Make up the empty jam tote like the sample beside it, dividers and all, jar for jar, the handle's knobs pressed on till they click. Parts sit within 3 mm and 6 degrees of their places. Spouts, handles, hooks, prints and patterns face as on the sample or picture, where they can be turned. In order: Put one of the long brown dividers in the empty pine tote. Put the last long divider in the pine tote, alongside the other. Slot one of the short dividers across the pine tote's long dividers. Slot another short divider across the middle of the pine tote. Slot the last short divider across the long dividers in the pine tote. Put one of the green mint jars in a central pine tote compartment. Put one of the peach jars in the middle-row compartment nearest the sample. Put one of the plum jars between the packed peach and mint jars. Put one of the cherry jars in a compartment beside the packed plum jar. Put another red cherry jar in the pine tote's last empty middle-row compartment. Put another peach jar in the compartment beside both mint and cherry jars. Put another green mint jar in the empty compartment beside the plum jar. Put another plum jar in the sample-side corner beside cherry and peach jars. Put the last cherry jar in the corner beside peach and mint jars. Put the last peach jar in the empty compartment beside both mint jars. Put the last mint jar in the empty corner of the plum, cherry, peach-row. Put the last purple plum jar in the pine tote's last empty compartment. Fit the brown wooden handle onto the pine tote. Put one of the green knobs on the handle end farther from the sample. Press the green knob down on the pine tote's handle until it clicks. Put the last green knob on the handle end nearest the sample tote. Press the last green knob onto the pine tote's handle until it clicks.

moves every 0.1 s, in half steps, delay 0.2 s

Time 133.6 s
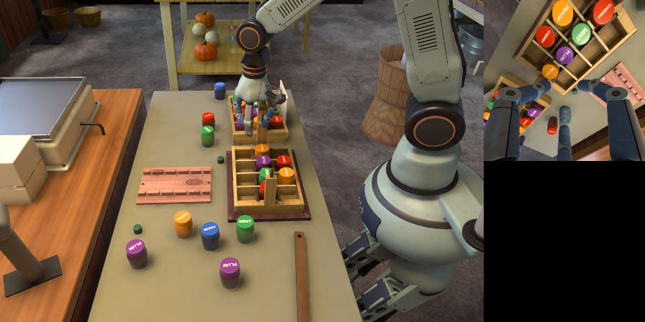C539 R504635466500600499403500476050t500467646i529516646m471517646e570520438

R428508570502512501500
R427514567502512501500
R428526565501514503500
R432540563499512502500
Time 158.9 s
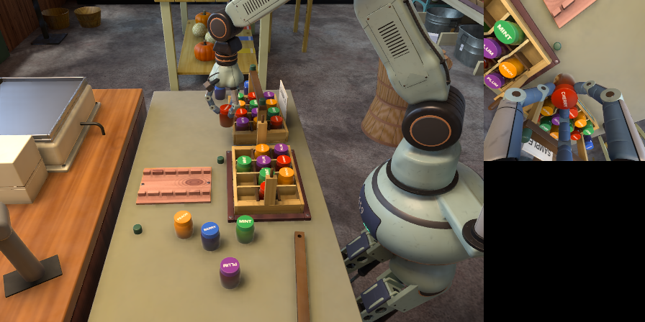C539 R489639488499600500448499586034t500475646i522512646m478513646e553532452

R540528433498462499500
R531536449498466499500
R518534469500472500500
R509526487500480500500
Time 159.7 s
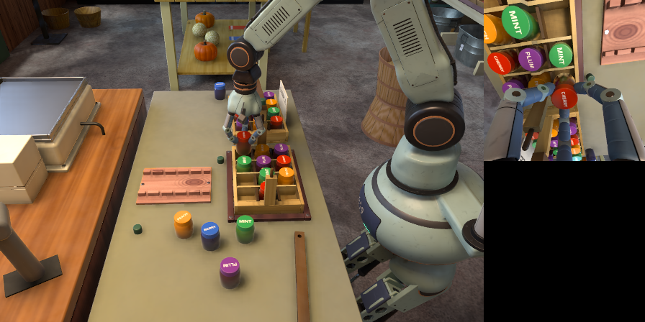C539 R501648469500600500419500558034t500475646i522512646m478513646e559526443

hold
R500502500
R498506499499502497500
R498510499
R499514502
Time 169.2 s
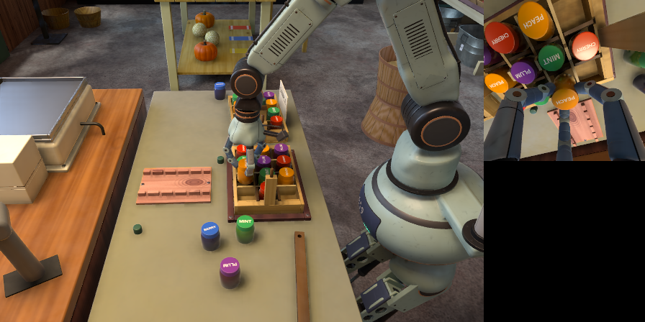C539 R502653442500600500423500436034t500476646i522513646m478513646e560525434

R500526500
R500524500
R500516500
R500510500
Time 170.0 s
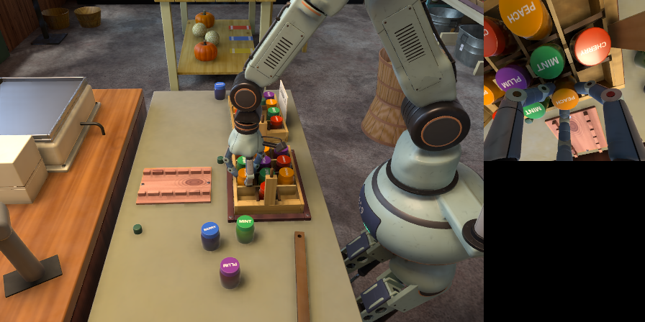C539 R502660442500600500423500436034t500476646i522513646m478513646e554528434

R500500500t500499500i499500500m501500500
Rt500498500i502501500m498501500
Rt500497500i503502500m497502500
Rt500494500i505503500m495503500
Ri505503500m495503500
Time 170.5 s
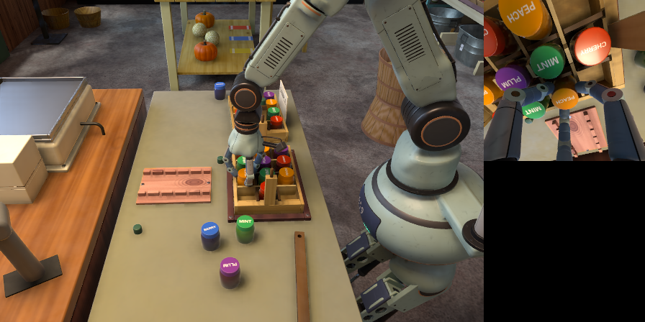C539 R502660442500600500423500436039t500473646i524514646m476514647e554528434

Ri503501500m497502500
Ri501500500
R500494500
R500480500
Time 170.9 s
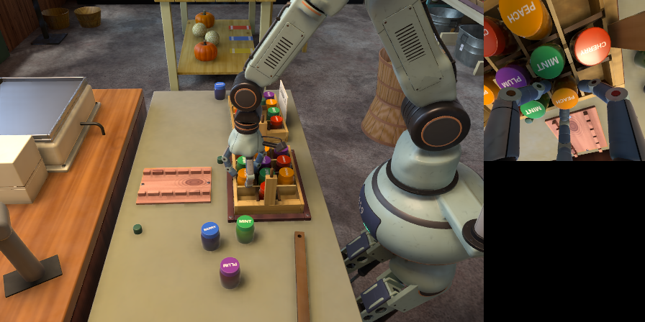C539 R502660442500600500423500436050t500468646i529517646m472517647e554528434

R501460498500498500500
R502440494500496500500
R500428478500494500500
R498426456500492500500
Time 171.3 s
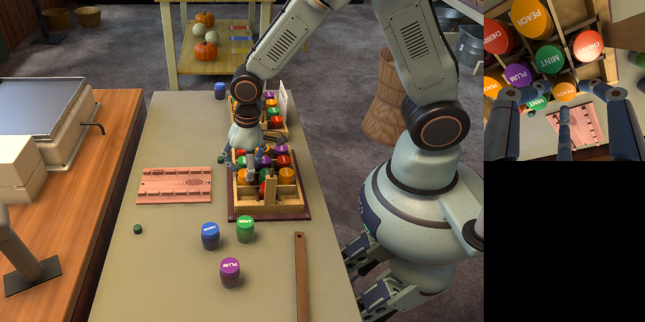C539 R502654441500600500424500435050t500468646i529516646m472517647e557526434

R498438431500490500500
R499460415500488500500
R498480405500488500500
R497496400498490499500
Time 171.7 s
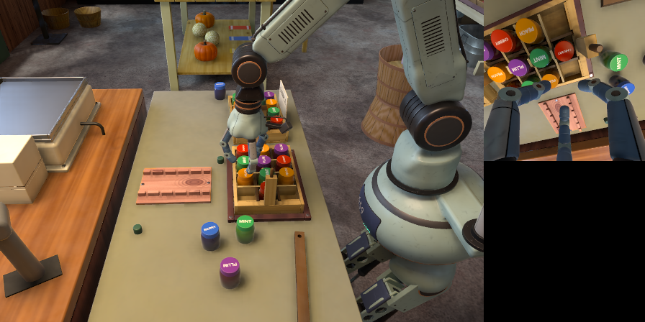C539 R502639430499600500428500430050t500468646i529516646m472517647e568521430

R497512402498490499500
R499528408498490499500
R498544427498490499500
R498562456497492501500
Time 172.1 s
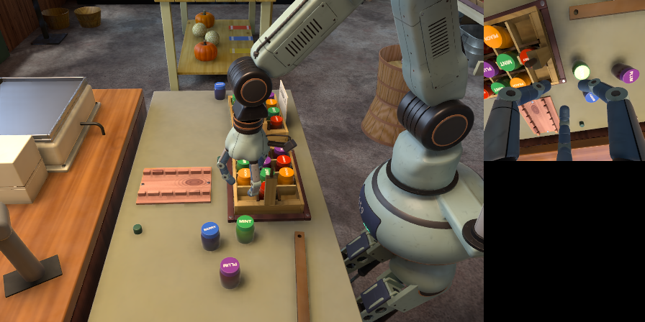C539 R501640409500600500434500425050t500468646i529516646m472517647e567521425

R500562481499496502500
R502548494
R500526500
R499510502
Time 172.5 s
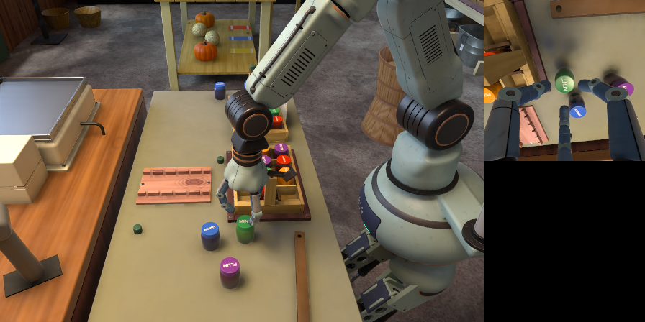C539 R501652400500600500438500422050t500468646i529516646m472517647e559526419

hold
hold
R500512500
R500524500
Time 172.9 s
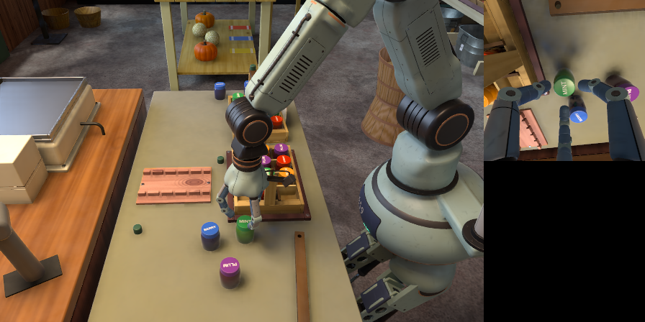C539 R501654400499600500438500422050t500468646i529516646m472517647e557527419

R500532500
R500530500
R502524501
R500514500
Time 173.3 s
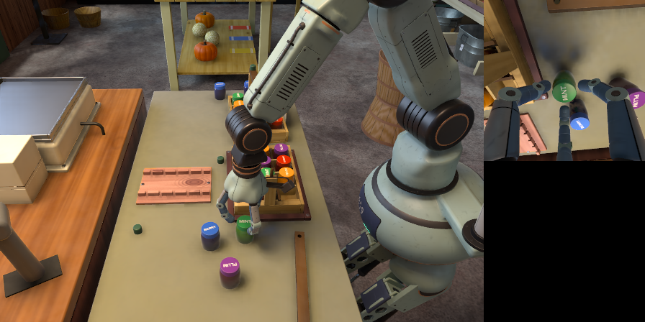C539 R501659400500600500438500422050t500468646i529516646m472517647e554529418

R500506500
hold
hold
Rt500504500i496498500m504497500
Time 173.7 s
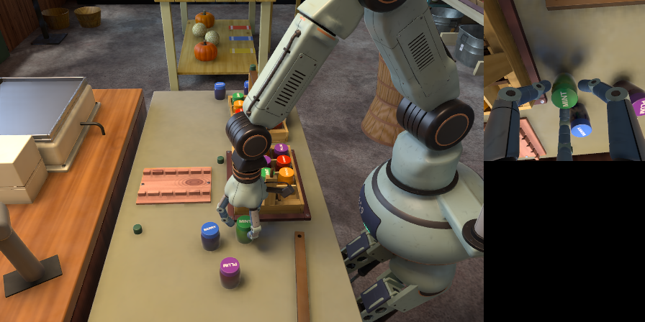C539 R501662400500600500438500422050t500468646i529516646m472517647e552531417

hold
Rt500504500i496498500m504497500
Rt500504500i496498500m504497500
Rt500504500i496498500m504498500
Rt500504500i496498500m505498500
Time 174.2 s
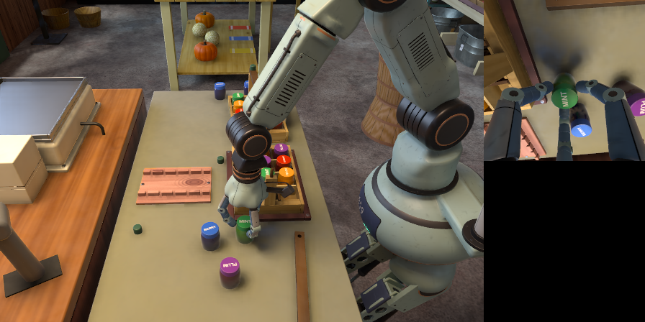C539 R501662400499600500438500422041t500472646i525514646m476514647e552531417

Rt500503499i495497498m505497498
Rt500510496i486492494m514492493
R500502500t500517492i477487488m522487487
Rt500519491i476487486m524486486
R500498500498498499500i476487487m523487487
R500490500498492499500
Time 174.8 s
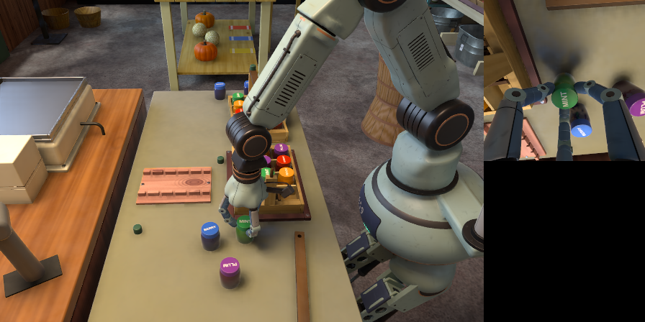C539 R501662400499600500438500422035t500475646i523513646m478512646e552531417

R500476500500486500500
R502456501502476501500
R502438501500468500500
R503426502501464498500
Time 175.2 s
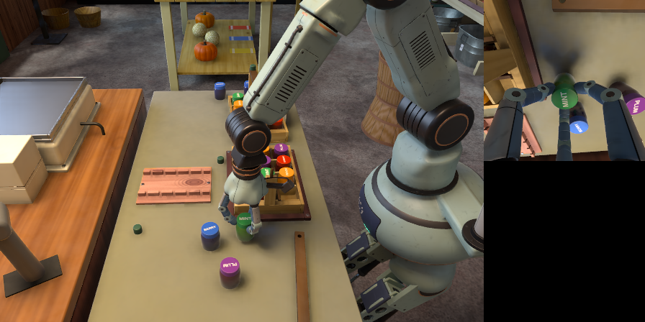C539 R501659400500600500444500417034t500475646i522513646m478512646e553530418

R504422505501464498500
R506418506500464500500
R511418509500464500500
R514420514500466500500
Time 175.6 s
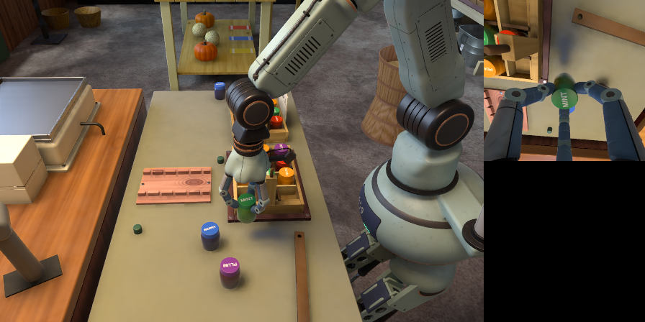C539 R502642401500600500469500405034t500475646i522513646m478512646e563523421

R517422518500466500500
R524428525500464500500
R532434531501464498500
R543448540501466498500
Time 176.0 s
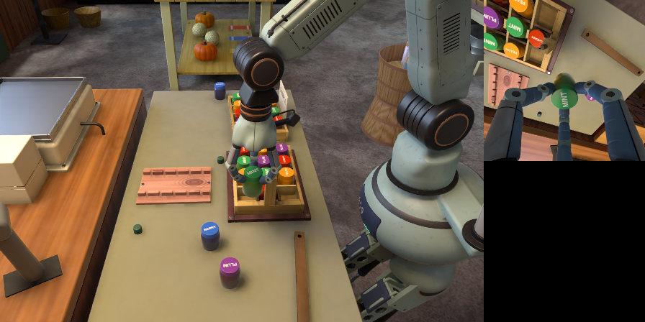C539 R505625404500600499495499400034t500475646i522513646m478512646e575518425

R549464549500466500500
R553486554500464500500
R556504556501464498500
R552526551501464498500
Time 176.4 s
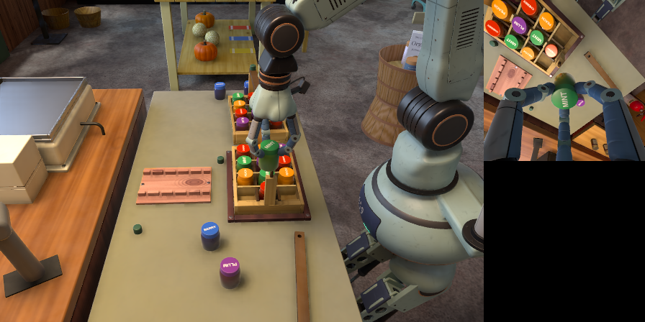C539 R515615414499600499522499402034t500475646i522513646m478512646e590514429

R545544544503464499500
R536560536503464499500
R527568528500466500500
R518574519500466500500
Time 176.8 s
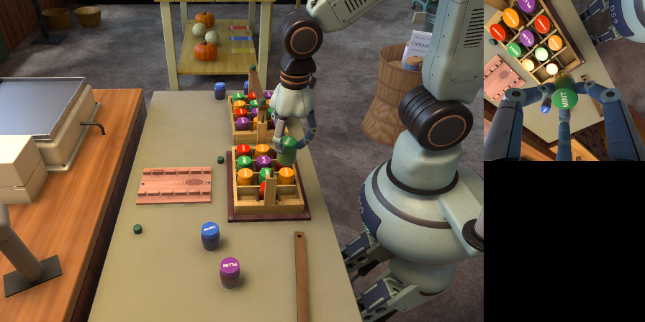C539 R526622424500600500548500412034t500475646i522513646m478512646e599513430

R513576513500464500500
R507572507500464500500
R502562504502466501500
R502546501502474501500
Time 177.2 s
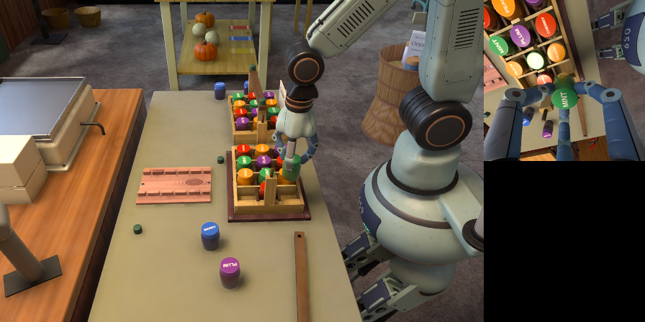C539 R530639428500600499569499428034t500475646i522513646m478512646e592514430

R503528499500482500500
R502512501500490500500
hold
R500500500
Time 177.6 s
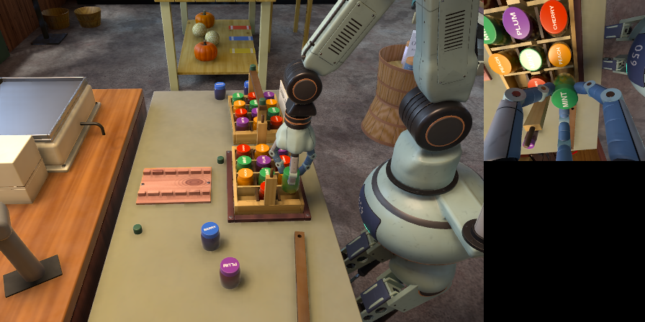C539 R530648429501600500581499442034t500475646i522513646m478512646e582515429

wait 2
R500504500
R500508500
R500512500
R500514500497500501500
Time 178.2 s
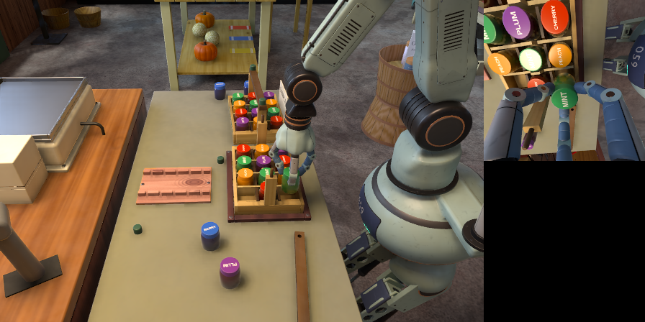C539 R530648429500600500582500442034t500475646i522513646m478512646e581516429

R500516500
R500518500500500500500
R500522500
R500526500
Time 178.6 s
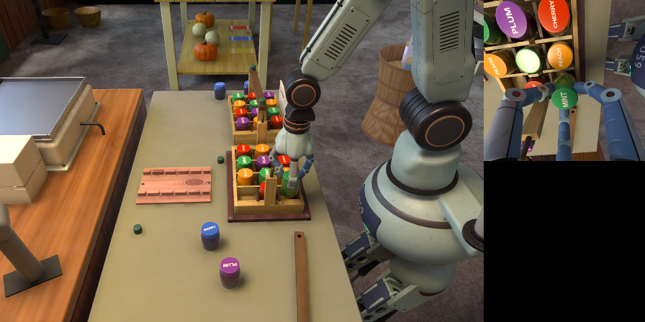C539 R530652429500600499582499442034t500475646i522513646m478512646e578517429

R500526500
R500522500
R500516500
R500510500
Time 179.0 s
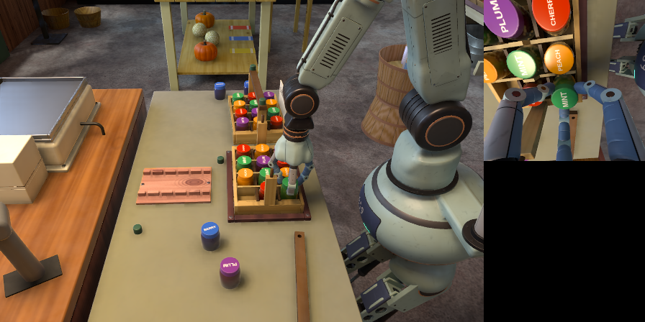C539 R530657429500600499581499442034t500475646i522513646m478512646e573519429

hold
hold
hold
R500500500t500509497i488493495m512493495
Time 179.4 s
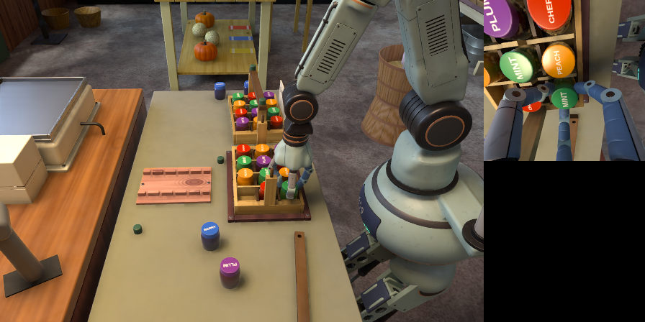C539 R530660429500600499581499442034t500475646i522513646m478512646e570520429

Rt500500501i499500500m501500500
Rt500498500i502501500m498501500
Rt500496500i503502500m497502500
Rt500495499i504502499m495503499
Rt500495500i504502500m495503500
Rm497502500
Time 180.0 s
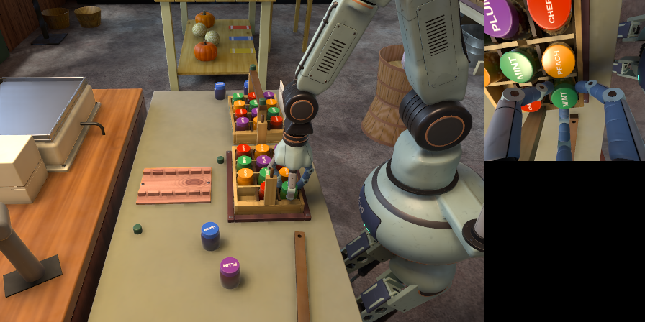C539 R530660429500600499581499442041t500471646i525514646m475514646e570520429

hold
R500492500
R500480500
R500460500
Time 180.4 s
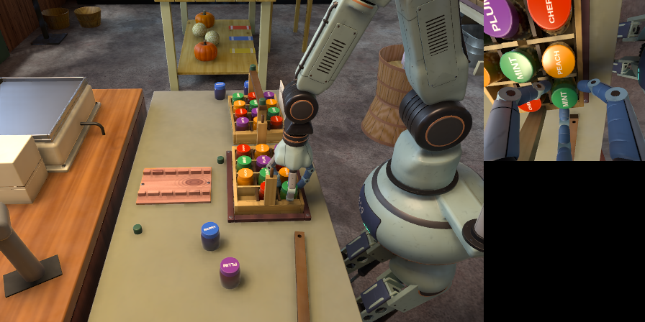C539 R530660429500600499581499442049t500468646i528516646m472516646e570520429

R499434497
R495416489500498500500
R487408480
R473414461500496500500
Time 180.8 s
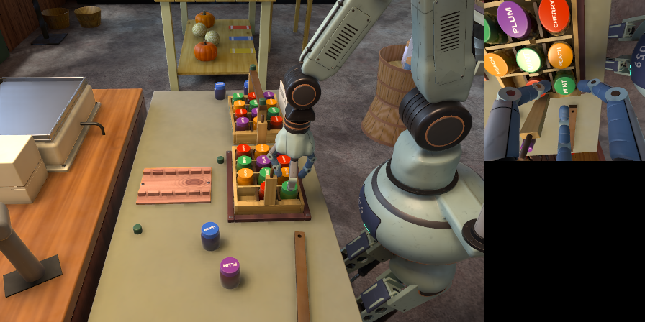C539 R530648428500600499582500442049t500468646i528516646m472516646e579516429

R460428440
R451448425501498498500
R447466417499498497500
R445480413498496499500
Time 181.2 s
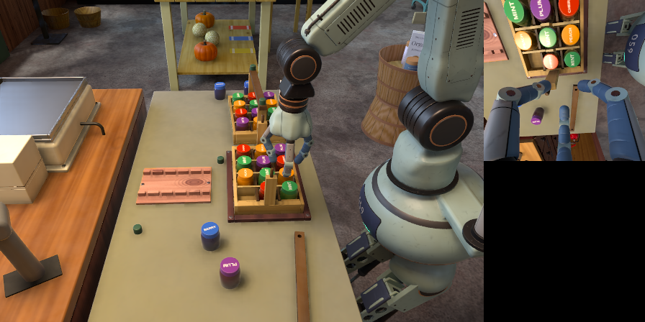C539 R523631418499600500583500444049t500467646i528516646m472516646e591514429

R444490410
R443500409499498502500
R443508409499496502500
R443520412
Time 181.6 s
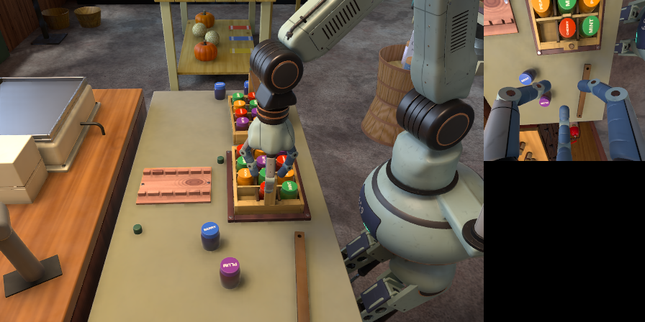C539 R511627399500600500584500446049t500467646i528516646m472516646e581516426

R445532416497498501500
R450548424497498501500
R456568432499496502500
R467580449
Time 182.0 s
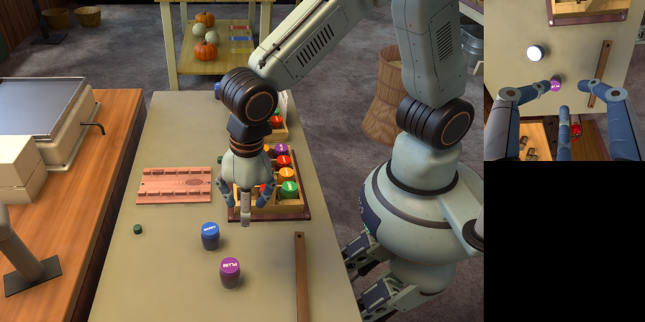C539 R499632380501600500585500448049t500467646i528516646m472516646e566523416

R479584470499498502500
R490572486499498502500
R496552495499498502500
R500528500
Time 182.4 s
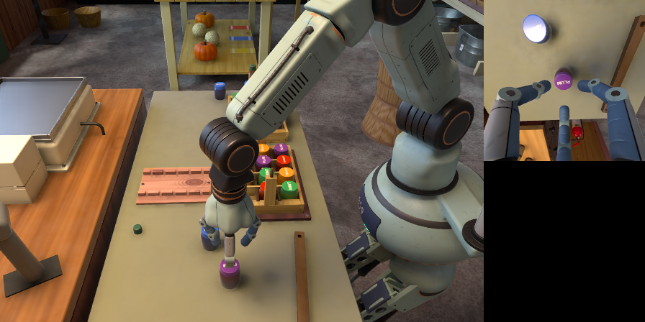C539 R493649370500600501586500449049t500467646i528516646m472516646e553533406

R500512500
hold
hold
hold
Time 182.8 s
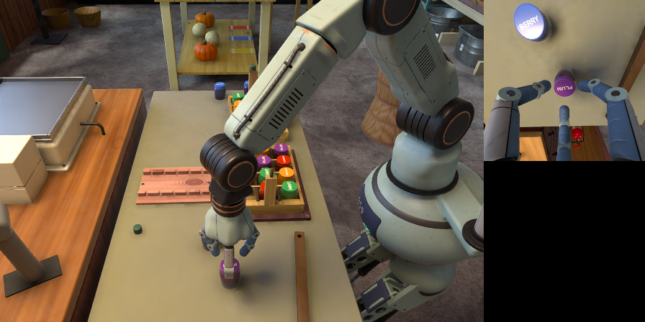C539 R492654370500600500587500450049t500467646i528516646m472516646e550536404

R500512500
R502524501
R502530501
R500530500
R500524500
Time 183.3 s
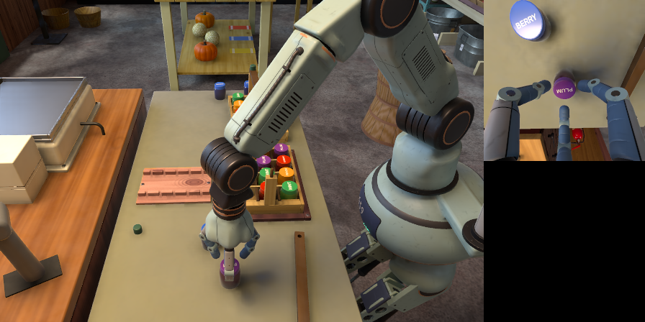C539 R493657370500600500587500450049t500467646i528516646m472516646e549537404

R500514500
R500506500
hold
hold
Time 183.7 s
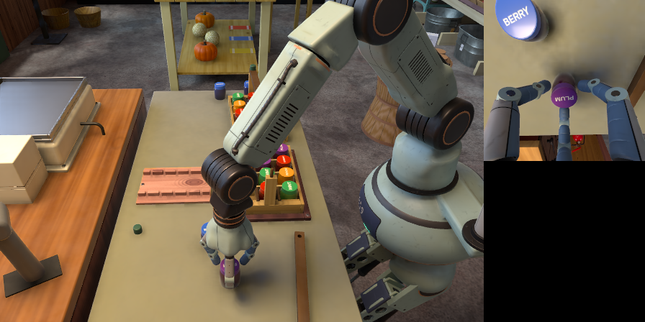C539 R493662370500600500587500450049t500467646i528516646m472516646e546539403

Rt500504500i496498500m504498500
hold
Rt500504500
Rt500504500i496498500m504498500
Rt500504500i496498500m504498500
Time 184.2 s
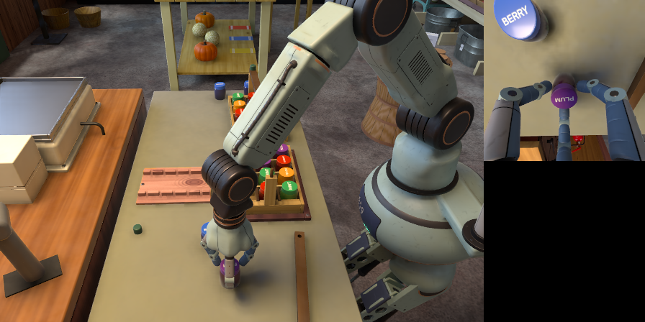C539 R493662370500600500587500450044t500470646i526515646m474515646e546539403

Rt500504500i496498500m504498500
Rt500503499i496497498m504497498
Rt500510496i486492494m514492494
Rt500517492i478487488m522487488
Rt500519491i477487487m523486487
Rt500518492
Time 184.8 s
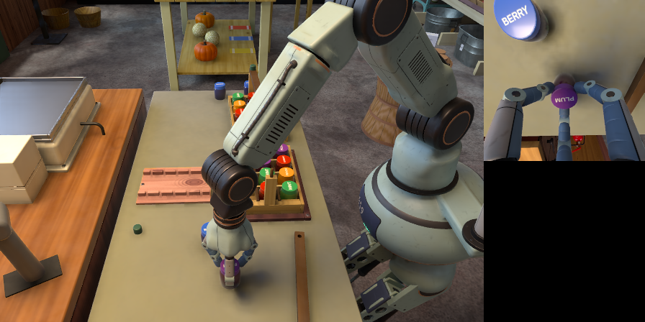C539 R493662370500600500587500450036t500474646i522513646m478513646e546539403

R500492500500506500500
R499482502500514500500
R501466503500526500500
R501454506500534500500
